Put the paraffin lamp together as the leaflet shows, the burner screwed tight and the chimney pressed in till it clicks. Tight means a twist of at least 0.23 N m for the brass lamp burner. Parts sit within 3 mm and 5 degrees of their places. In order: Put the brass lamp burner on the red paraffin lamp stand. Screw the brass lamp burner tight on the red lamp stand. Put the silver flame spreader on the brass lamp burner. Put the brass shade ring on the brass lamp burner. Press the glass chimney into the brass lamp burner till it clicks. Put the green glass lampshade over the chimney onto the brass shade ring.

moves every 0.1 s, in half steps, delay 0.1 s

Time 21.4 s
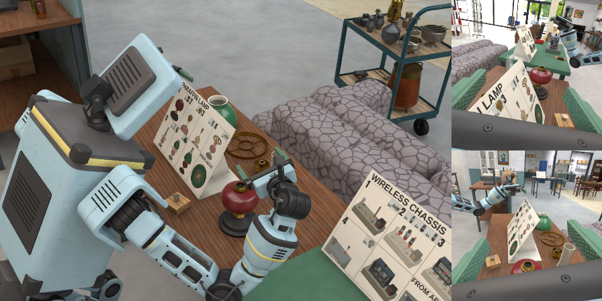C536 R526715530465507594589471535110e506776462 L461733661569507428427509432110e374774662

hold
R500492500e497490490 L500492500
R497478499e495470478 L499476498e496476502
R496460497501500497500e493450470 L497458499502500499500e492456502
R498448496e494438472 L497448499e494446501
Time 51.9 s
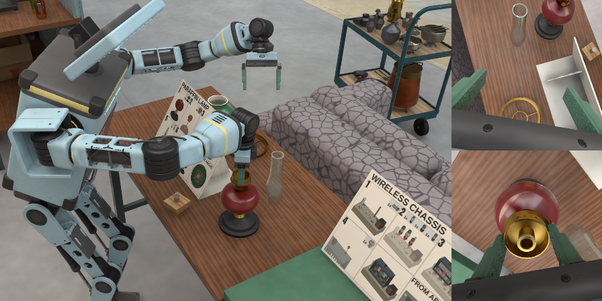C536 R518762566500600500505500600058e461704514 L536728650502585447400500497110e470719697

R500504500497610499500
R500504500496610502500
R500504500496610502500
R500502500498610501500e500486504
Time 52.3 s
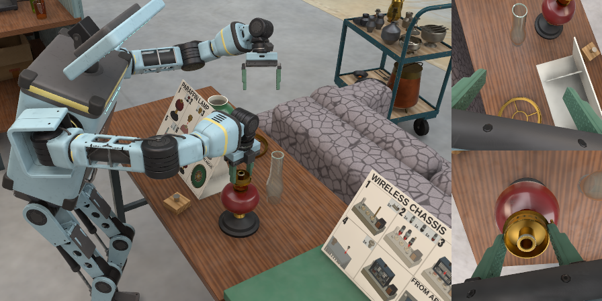C536 R518762566500600500584500554058e461703514 L536728650502585447400500497110e470719697

R500502500498608501500
R500502500498608501500
R500502500498610501500
R500502500498610501500
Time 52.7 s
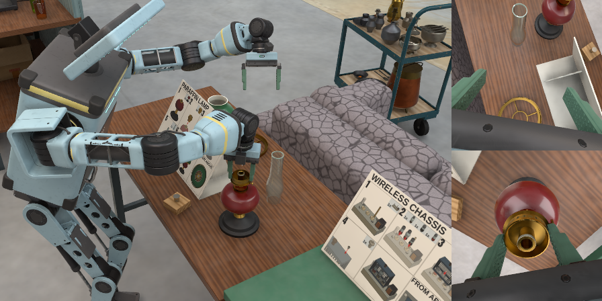C536 R518763566500600500596500474058e461701514 L536728650502585447400500497110e470719697

R502502499498610501500
R502502499498610501500
R502502499497610499500
R502502499497610499500
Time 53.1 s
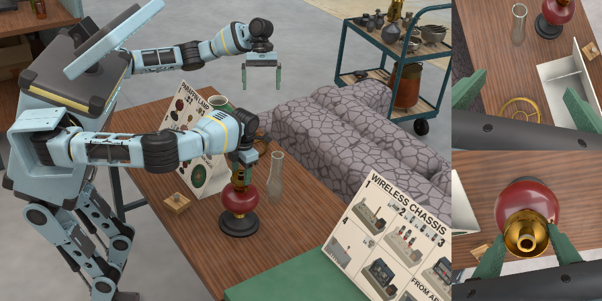C536 R517763566499600500545501411058e461700515 L536728650502585447400500497110e470719697

R502502499496610500500e500486509
R502502499496610500500
R502502499496608500500
R502502499496610500500
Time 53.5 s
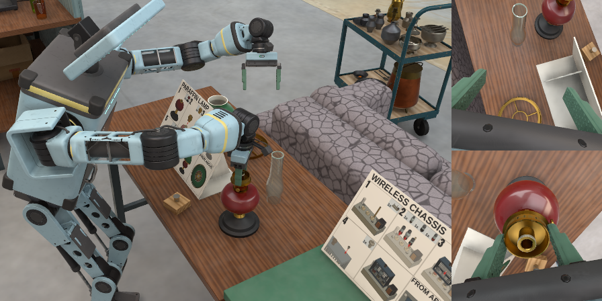C536 R517763566499600501463500407058e461698515 L536728650502585447400500497110e470719697

R502502499496610500500
R502502499496610500500e500482512
R502502499496608502500
R502502499496608502500
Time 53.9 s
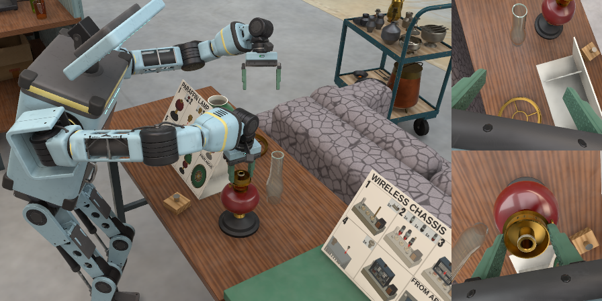C536 R518763566500600500406500466058e460695516 L536728650502585447400500497110e470719697

R502502499498610501500
R502502499498604501500
R502502499498562501500
R502502499498520501500
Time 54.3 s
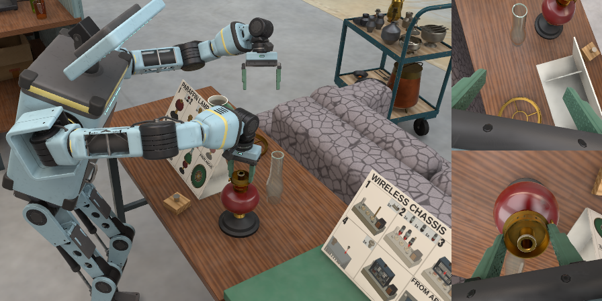C536 R518763566500600500411500545058e460692518 L536728650502585447400500497110e470719697

hold
R502502499500500500500
hold
R502502499500500500514
R502502499500500500512
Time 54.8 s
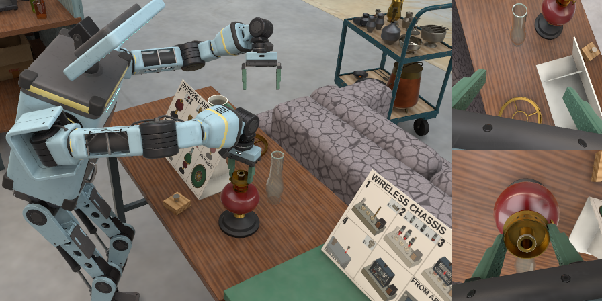C536 R518763566500600500415500553058e460692518 L536728650502585447400500497110e470719697

R502502499500492500500
R500498500500452500500
R500496500503412501500
R500498500503394501500
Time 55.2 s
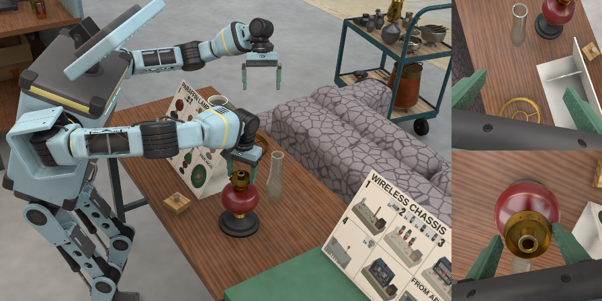C536 R518763566500600499408500540070e460692518 L536728650502585447400500497110e470719697

R500500500501390502500
R500500500500390500500
R500500500502390499500e500506496
R500500500503390501500
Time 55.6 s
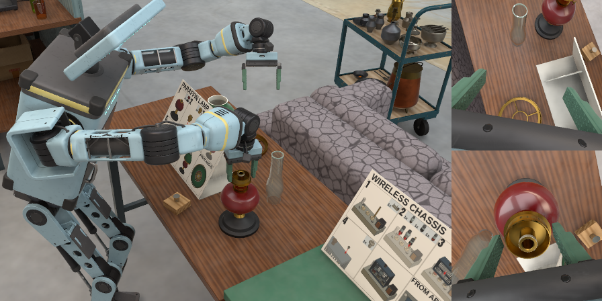C536 R518763566499600499409499460070e461696517 L536728650502585447400500497110e470719697

R500500500503390501500
R500502500501390502500
R500500500500390500500
R501500502502390499500
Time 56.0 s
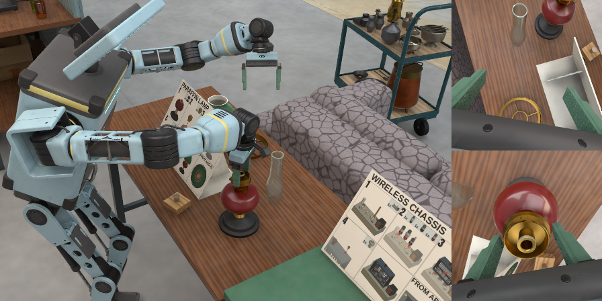C536 R518763566499600500460500408070e461698516 L536728650502585447400500497110e470719697

R500500500503390501500
R500500500503390501500
R500500500503392501500e502504499
R500500500501392502500
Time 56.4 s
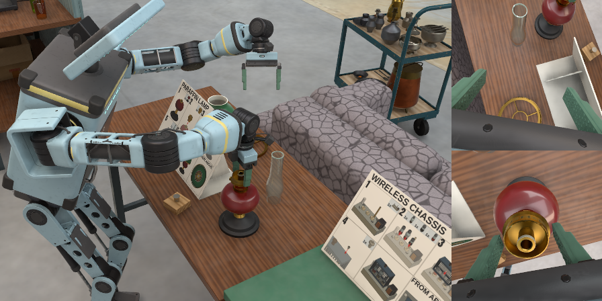C536 R518763566500600500551500414070e461700515 L536728650502585447400500497110e470719697

R500500500502390499500
R500500500502390499500
R499502498500390500500
R500500500501390502500
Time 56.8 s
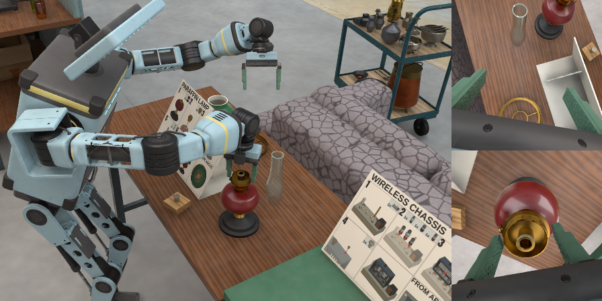C536 R518763566500600500598500480070e461702514 L536728650502585447400500497110e470719697

R500500500503392501500
R501500502503392501500e500500500
R500500500501390502500
R500500500500390500500
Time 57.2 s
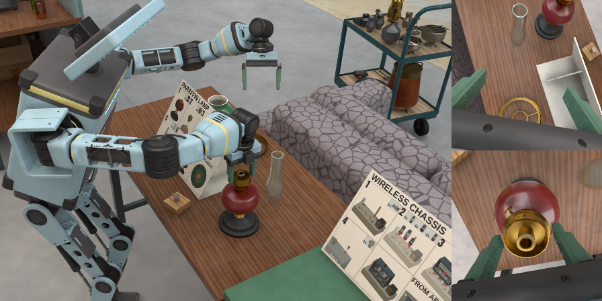C536 R518763566500600500580500560070e461703514 L536728650502585447400500497110e470719697

R500500500502390499500
R500500500503390501500
R500500500501390502500
R500500500500390500500
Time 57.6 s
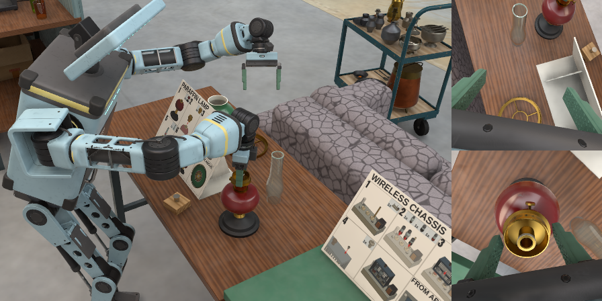C536 R518763566500600500509500600070e461705514 L536728650502585447400500497110e470719697

R500500500500398500500
R500500500501438502500
R500502500501480502500
hold
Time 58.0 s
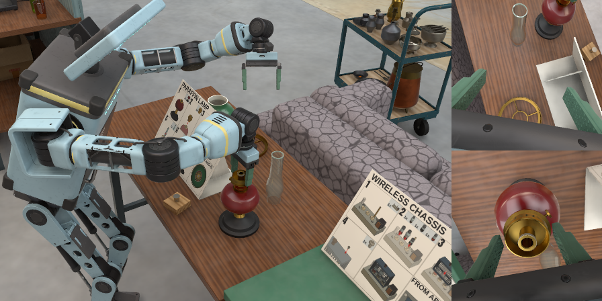C536 R518763566499600500443500582070e461706514 L536728650502585447400500497110e470719697

hold
R500500500499502498474
R500500500499510498500
R500500500500548500500e498492501
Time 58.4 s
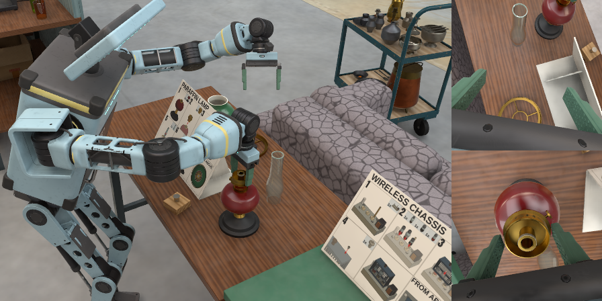C536 R518763566500600500443500582060e461706514 L536728650502585447400500497110e470719697

R501500497500588500500
R499502498498606501500
R500502500497608499500
R500502500497610499500
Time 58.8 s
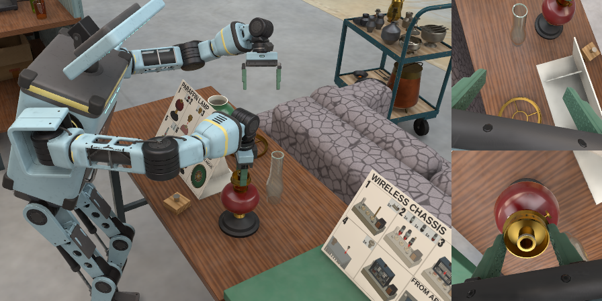C536 R518763566499600500495500600058e461705514 L536728650502585447400500497110e469719697

R500502500497610499500
R499502498497608499500e501488502
R500502500496608502500
R500502500496610502500
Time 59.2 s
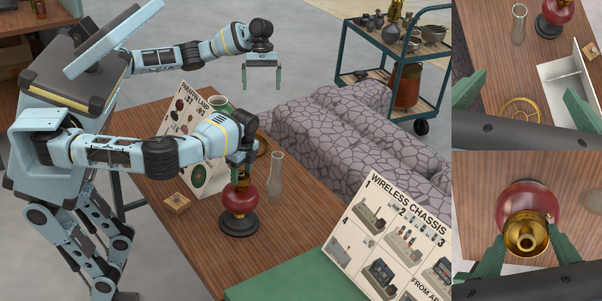C536 R518763566500600501563499577058e461704514 L536728650502585447400500497110e470719697

R500502500496610502500
R500502500498610501500
R500502500498610501500
R500502500498610501500e500488504
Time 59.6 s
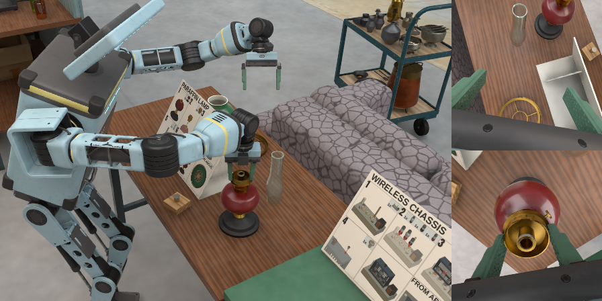C536 R518763566500600500600500494058e461702514 L536728650502585447400500497110e470719697

R500500500498610501500
R500500500498608501500
R500500500497608499500
R502500499497610499500
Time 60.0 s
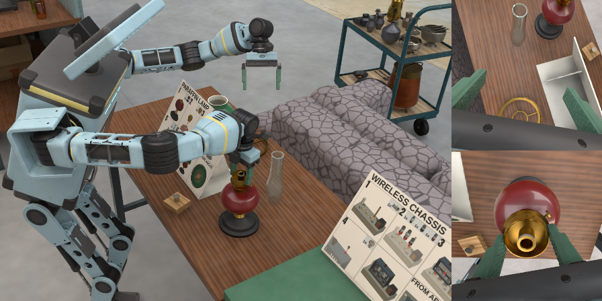C536 R517763566500600500563501422058e461700514 L536728650502585447400500497110e470719697

R502500499497610499500
R502500499496610500500
R502500499496610500500e500484509
R502500499496610500500
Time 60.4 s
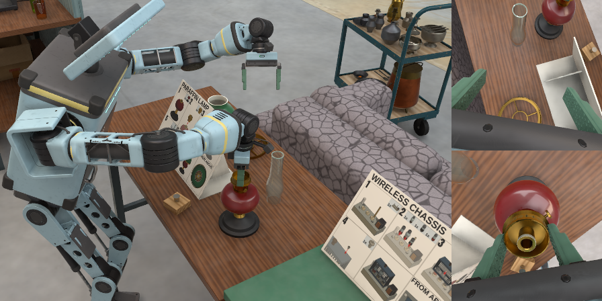C536 R517763566499600501484501401058e461699515 L536728650502585447400500497110e470719697

R502500499496610500500
R502500499496608500500
R502500499496608500500
R502500499496610502500
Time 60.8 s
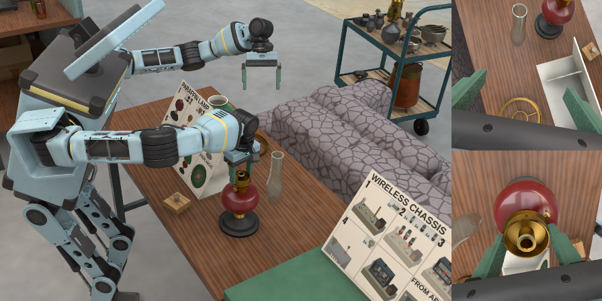C536 R517763566500600501416501446058e461696515 L536728650502585447400500497110e470719697

R501500497496610502500e500484512
R501500497496610502500
R501500497496602502500
R501500497498562501500
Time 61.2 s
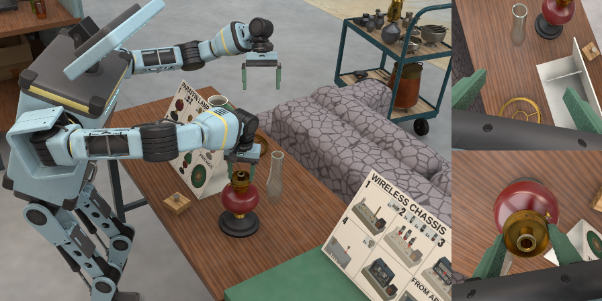C536 R518763566500600500404500527058e460693517 L536728650502585447400500497110e470719697

R499500498499522503500
hold
hold
R499500498500500500514
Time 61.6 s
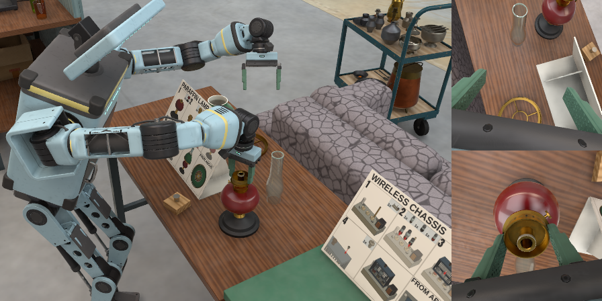C536 R518763566500600500415500553058e460692518 L536728650502585447400500497110e470719697

R499500498500492500512
R500500500501450502500
R501500502501406502500
R500500500501386502500
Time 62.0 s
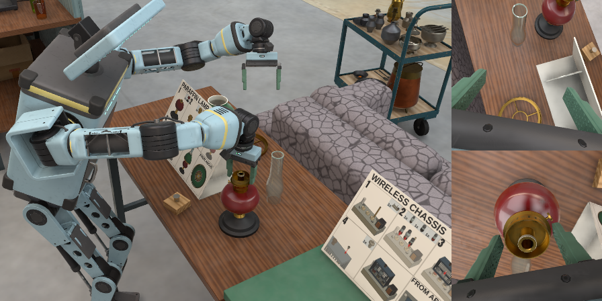C536 R518763566500600500408500538070e460693517 L536728650502585447400500497110e470719697

R500500500503382501500
R500500500503382501500
R500500500502384499500e501506497
R500500500502384499500
